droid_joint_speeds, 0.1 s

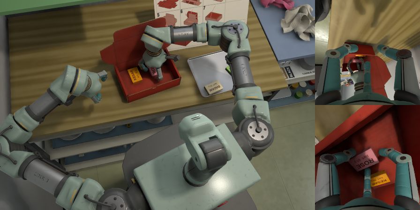R joints 88 31 -97 95 -125 102 98, 520 -158 22, -1 -5 -100, -41 91 -5, 63, tips 0 -40 146, 34 19 147, -34 20 146. L joints 85 41 -74 119 -131 98 93, 498 105 141, 30 -30 -91, 70 71 0, 53, tips 0 35 147, 30 -17 146, -30 -17 146. Torso joints 336. Base. Camera -37 176 1116, 34 -22 -91, -47 -88 4

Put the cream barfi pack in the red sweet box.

[0.24, 0.02, 0.04, 0.06, 0.12, 0.20, -0.09, 0.56, 0.000, 0.000, 0.011, 0.000, 0.000, 0.000, 0.000, 0.000, 0.000, 0.00, 0.00, 0.00, 0.00, 0.00, 0.00, 0.00, 0.63, 0.000, 0.000, 0.000, 0.000, 0.000, 0.000, 0.000, 0.000, 0.000, 0.000, 0.000, 0.000, 0.00]
